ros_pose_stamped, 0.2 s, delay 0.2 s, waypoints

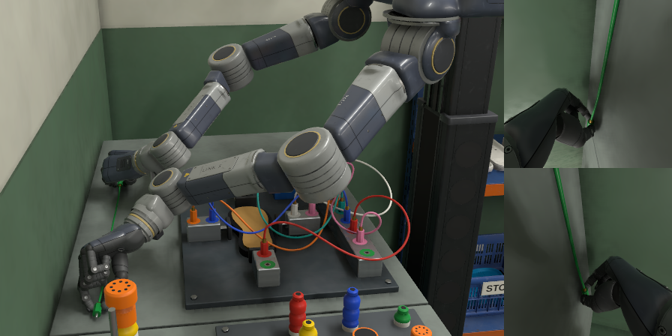R 642 -170 11, 6 -77 -64, 99 -2 10, 2, tips 11 34 125, 15 59 127, 7 44 74, -10 40 66, -22 39 59. L 651 331 11, 9 77 -63, -99 3 -11, 0, tips 13 -37 123, 16 -60 124, 7 -44 64, -10 -41 57, -21 -40 52. Base. Camera 525 1190 593, -14 -92 -38, -99 15 0
right_pose: {position: {x: 0.6415, y: -0.1696, z: 0.0110}, orientation: {x: 0.660, y: 0.619, z: -0.268, w: 0.330}}
right_gripper: {position: 0.0024}
right_thumb: {thumb_x: 0.0113, thumb_y: 0.0341, thumb_z: 0.1253}
right_index: {index_x: 0.0155, index_y: 0.0591, index_z: 0.1269}
right_middle: {middle_x: 0.0067, middle_y: 0.0438, middle_z: 0.0737}
right_ring: {ring_x: -0.0102, ring_y: 0.0401, ring_z: 0.0660}
right_little: {little_x: -0.0217, little_y: 0.0389, little_z: 0.0591}
left_pose: {position: {x: 0.6510, y: 0.3313, z: 0.0109}, orientation: {x: -0.645, y: 0.633, z: 0.260, w: 0.340}}
left_gripper: {position: 0.0001}
left_thumb: {thumb_x: 0.0130, thumb_y: -0.0367, thumb_z: 0.1227}
left_index: {index_x: 0.0157, index_y: -0.0598, index_z: 0.1243}
left_middle: {middle_x: 0.0068, middle_y: -0.0437, middle_z: 0.0643}
left_ring: {ring_x: -0.0096, ring_y: -0.0409, ring_z: 0.0573}
left_little: {little_x: -0.0211, little_y: -0.0400, little_z: 0.0520}
base: {forward: 0.0000, left: 0.0000, turn_left: 0.000}

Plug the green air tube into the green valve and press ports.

right_pose: {position: {x: 0.6415, y: -0.1705, z: 0.0081}, orientation: {x: 0.659, y: 0.622, z: -0.266, w: 0.329}}
right_gripper: {position: 0.0000}
right_thumb: {thumb_x: 0.0163, thumb_y: 0.0523, thumb_z: 0.1182}
right_index: {index_x: 0.0190, index_y: 0.0396, index_z: 0.1186}
right_middle: {middle_x: 0.0067, middle_y: 0.0438, middle_z: 0.0699}
right_ring: {ring_x: -0.0102, ring_y: 0.0401, ring_z: 0.0622}
right_little: {little_x: -0.0205, little_y: 0.0401, little_z: 0.0558}
left_pose: {position: {x: 0.6498, y: 0.3320, z: 0.0073}, orientation: {x: -0.648, y: 0.632, z: 0.262, w: 0.334}}
left_gripper: {position: 0.0008}
left_thumb: {thumb_x: 0.0181, thumb_y: -0.0477, thumb_z: 0.1195}
left_index: {index_x: 0.0180, index_y: -0.0460, index_z: 0.1194}
left_middle: {middle_x: 0.0068, middle_y: -0.0447, middle_z: 0.0631}
left_ring: {ring_x: -0.0096, ring_y: -0.0418, ring_z: 0.0567}
left_little: {little_x: -0.0212, little_y: -0.0413, little_z: 0.0515}
base: {forward: -0.0001, left: 0.0000, turn_left: 0.000}
